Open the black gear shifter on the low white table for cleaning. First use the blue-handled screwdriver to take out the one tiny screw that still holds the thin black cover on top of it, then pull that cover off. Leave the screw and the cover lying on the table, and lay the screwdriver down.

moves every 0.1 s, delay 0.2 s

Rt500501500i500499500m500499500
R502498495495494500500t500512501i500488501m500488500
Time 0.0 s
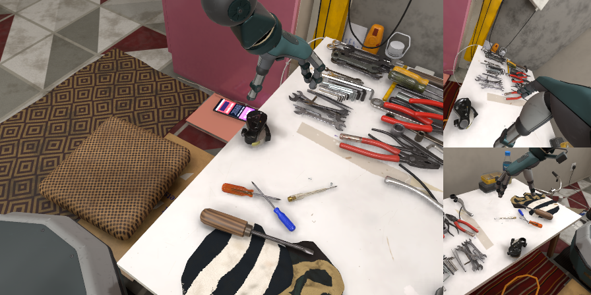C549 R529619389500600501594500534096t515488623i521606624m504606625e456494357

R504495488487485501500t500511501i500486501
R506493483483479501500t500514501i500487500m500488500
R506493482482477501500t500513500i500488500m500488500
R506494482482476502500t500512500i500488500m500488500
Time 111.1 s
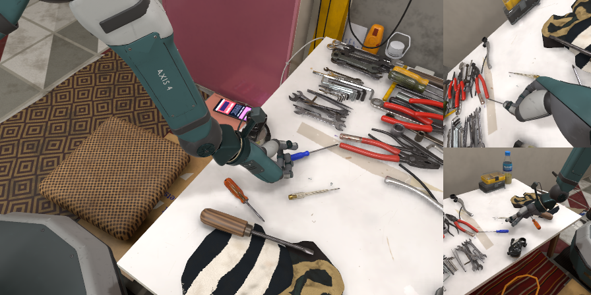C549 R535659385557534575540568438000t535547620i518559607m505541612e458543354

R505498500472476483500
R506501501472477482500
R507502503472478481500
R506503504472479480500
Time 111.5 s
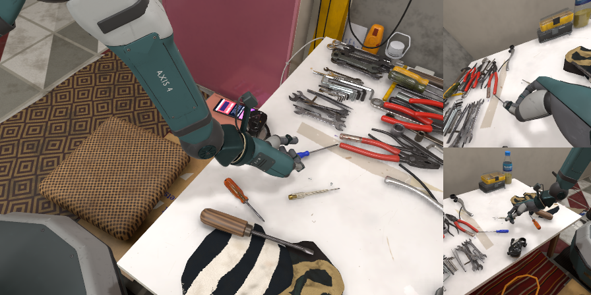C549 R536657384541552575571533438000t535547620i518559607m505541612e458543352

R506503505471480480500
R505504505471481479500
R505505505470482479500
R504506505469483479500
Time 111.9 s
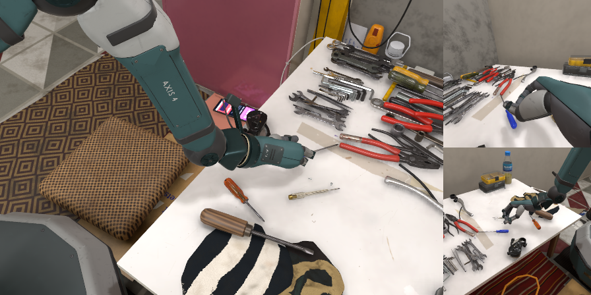C549 R538659385536568564590493456000t535547620i518559607m505541612e460547352

R504506505469484479500
R503508505470486478500
R502508506472488479500
R501506505482492486500
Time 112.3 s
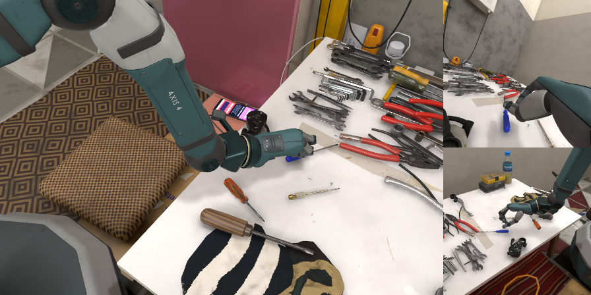C549 R541662386547580537587451497000t535547620i518559607m505541612e461553354

R500503502493497495500
hold
R500500500500500500500
hold
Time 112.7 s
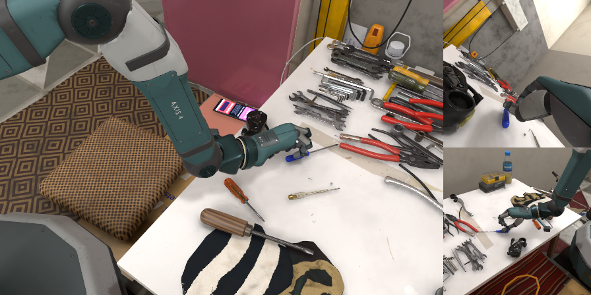C549 R542664387559578521574437523000t535547620i518559607m505541612e462558356

Rt499501500m499505506
Rt506500499
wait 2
Rt504500500
Rt502500500
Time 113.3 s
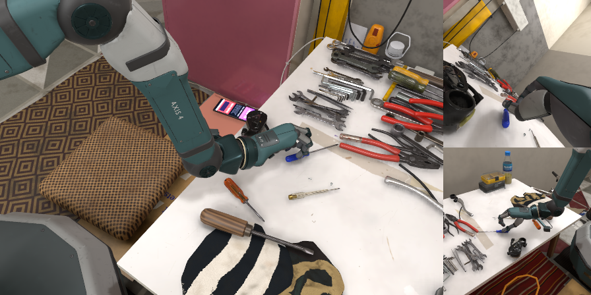C549 R542664387559578521574437523000t539547620i518559607m504546617e462558356

hold
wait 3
R500505500500500499500
R499510500501500498500
R499511500
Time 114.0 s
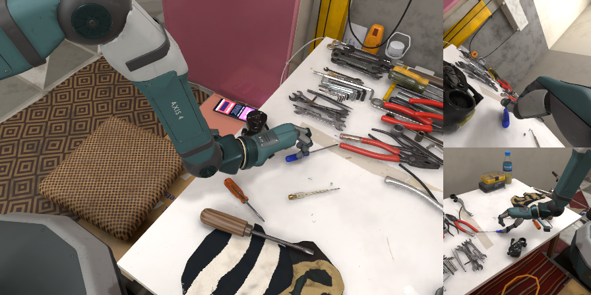C549 R542664387559578521574437523000t543547619i518560607m504546618e462558356

R499509500
R500507500500500499500
R500506500500500498500
hold
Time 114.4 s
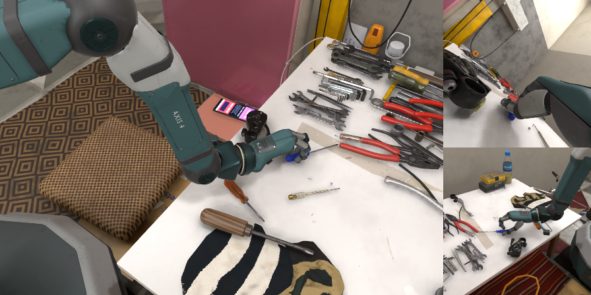C549 R542668387561576522573436522000t543547619i518560607m504546618e463562356

hold
hold
Rt494500501
hold
Rt494500501
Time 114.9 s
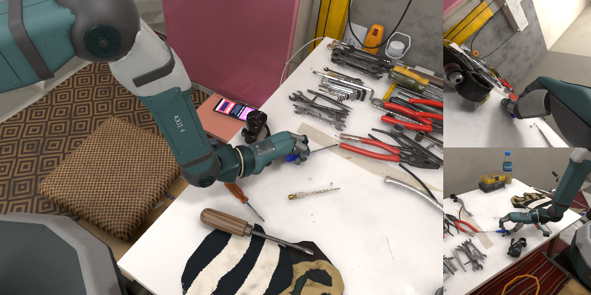C549 R542669387562575522572434522000t543547619i518560607m504546618e464565357

Rt494499501
Rt494498502
Rt494499502
Rt494499501
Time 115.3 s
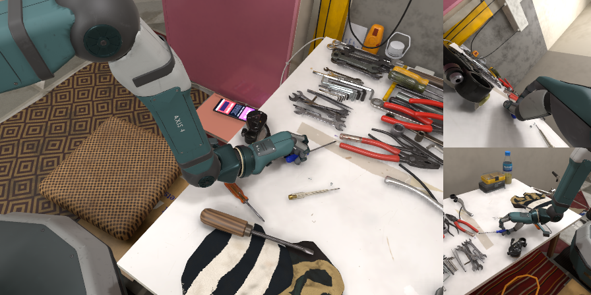C549 R542669387562575522572434522000t535547620i518560607m504546618e464565357

Rt494498501
Rt494496502m500499500
Rt495495502m500498500
hold
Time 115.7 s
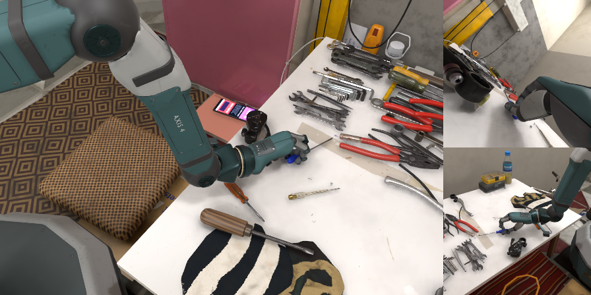C549 R542669387562575522572434522000t531548621i518560607m504547618e464565357

Rt496496502m501497499
Rt497495502m501498498
hold
Rt499497501m500499499
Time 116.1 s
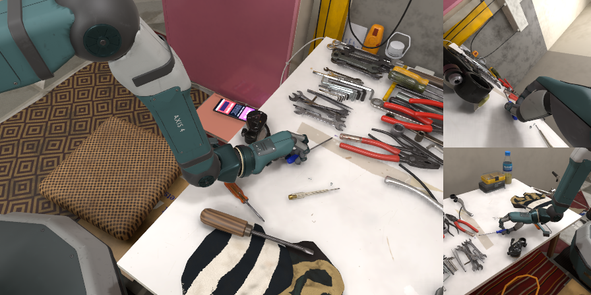C549 R542669387562575522572434522000t531547621i518560607m504546619e464564357

Rm500500499
hold
hold
R500501500
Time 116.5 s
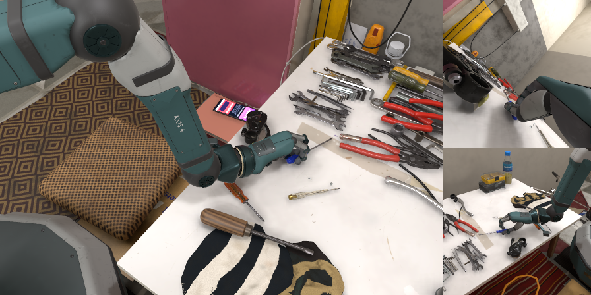C549 R542669387562575522572434522000t532547621i518560607m505546618e464564357

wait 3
R498496499503501502500
R497492498505502503500
R497488498506502503500t499498501
R497489498506502503500m500499501
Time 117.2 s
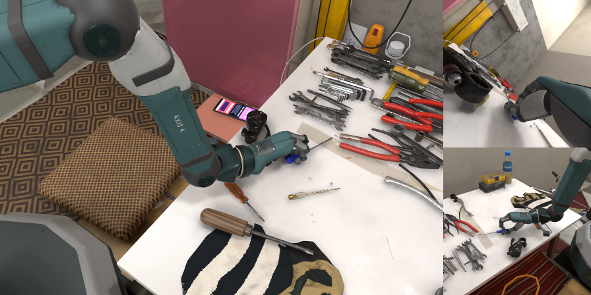C549 R542669387561576523573435521000t532546621i518560607m505547618e464564356

R498492499t498499501
Rt497499501
Rt497498501
Rt497498501m500501499
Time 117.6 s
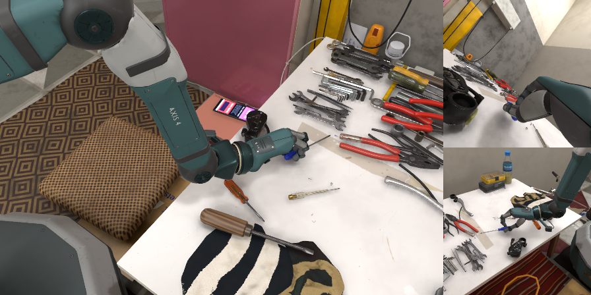C549 R540665386559576527576436514000t532543622i518560607m505546619e463559356

R500499500502501501500
R499496499511503505500
R498494498520506509500
R498493497525508511500t500499500
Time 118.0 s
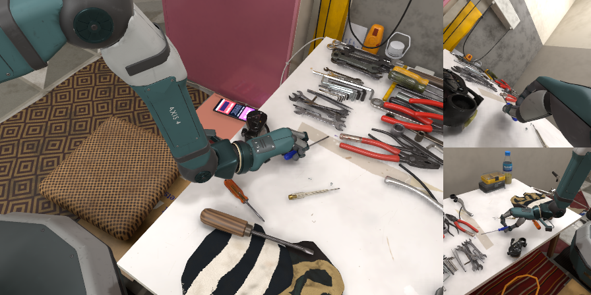C549 R540664386558576528576437513000t531541624i518560607m504546618e463559356

R498493498526509512500m500500501
R497494498526509512500t500498501m500499501
R497495498525509512500
R497497498525509513500t499498501m500499500
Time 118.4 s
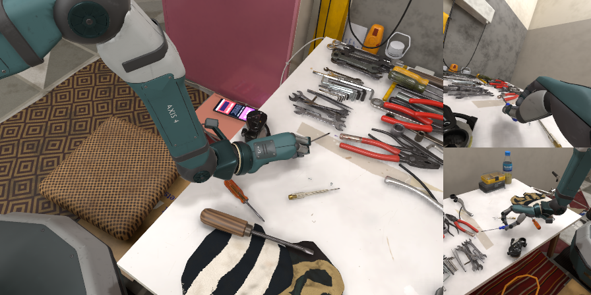C549 R539662386551572547585449486000t531540624i518560607m504546618e463556354

R497498498525509513500m500499499
R497500499524510513500
R496501500524510514500
R496501500523511516500
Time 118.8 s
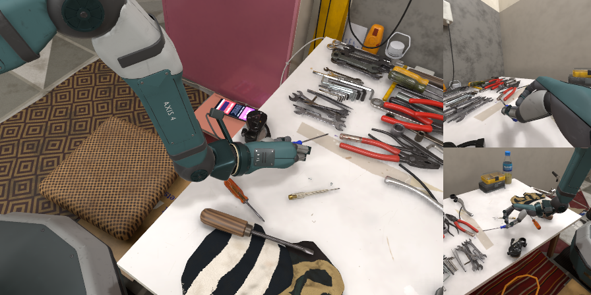C549 R538660386547559565588475460000t531537625i518559607m504546618e462554354

R496501500522511517500
R495502501521511517500
R495502501521512517500
R495502501521513517500
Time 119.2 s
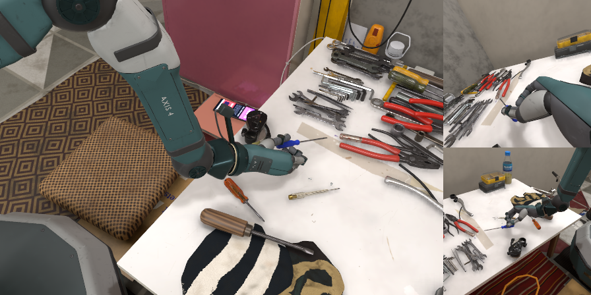C549 R536660387546545576582511444000t531537625i518559607m504545618e461552354

R495502502521514516500
R496503502522514513500
R498504501521514510500
R499504500513509506500
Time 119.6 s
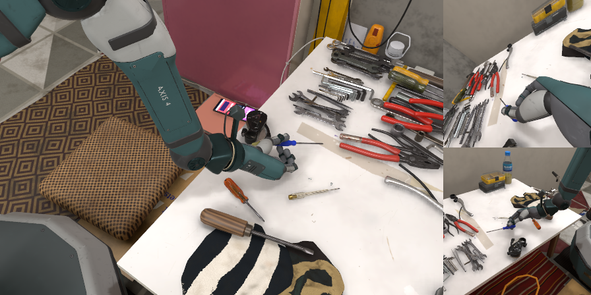C549 R534660388551534579567543439000t531537625i518559607m504545618e460549355

hold
hold
R500500500500500500500m500502500
Rt498499500
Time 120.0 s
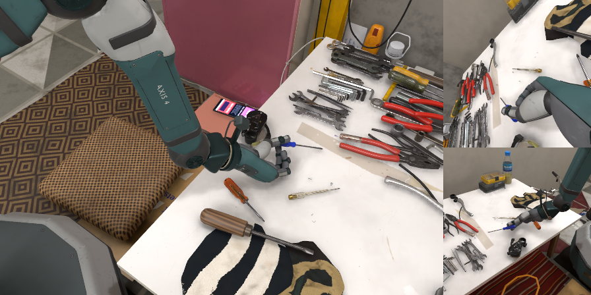C549 R534661388560522577551565443000t531537625i518559607m504545618e460550356

Rt497498501m500503500
hold
Rm501501501
Rt498499500
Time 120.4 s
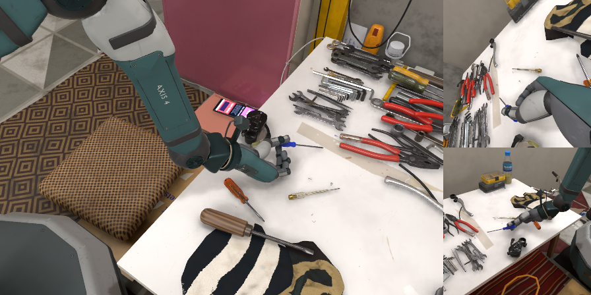C549 R534661388560522577550565443002t530536625i518560607m504547618e460550356

hold
hold
Rt501499500m500497499
Rt501499500m500495498
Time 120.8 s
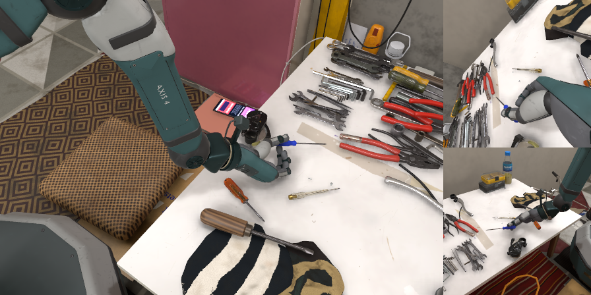C549 R534661388560522577551565443005t529534626i519560607m505548619e460550356

Rt501498500m500494498
hold
Rt500498500m500498499
Rt499499500m499502500
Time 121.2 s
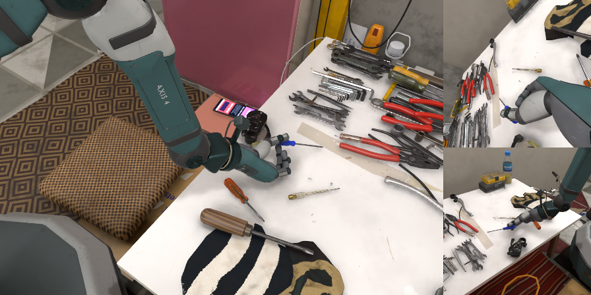C549 R534661388560522577551565443005t530532626i519559607m505544617e460550356

Rt497517495m500505501
Rt495534486m499508502
Rt496528489m500507502
Rt495524487m501503501
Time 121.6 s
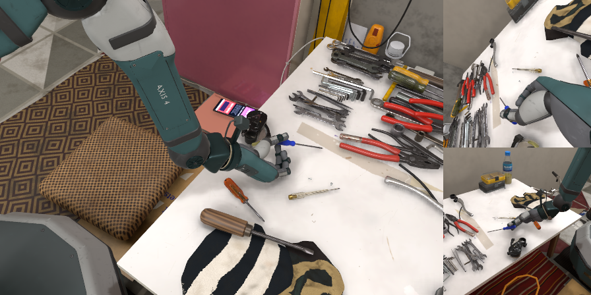C549 R534661388560522577551565443004t529534625i518560607m504545617e460550356

Rt496515492m502494498
Rt497509496m501488496
Rt499502500
Rt499495503m500486492
